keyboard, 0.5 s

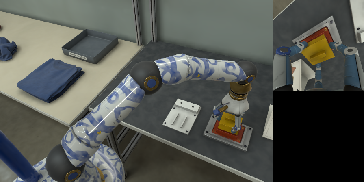R 296 736 548, 1 100 0, 0 0 100, 67, tips 0 -42 146, 34 20 146, -38 21 146. Base. Camera 810, -7 69 72, 99 10 0

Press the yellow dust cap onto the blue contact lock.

> f14 x15
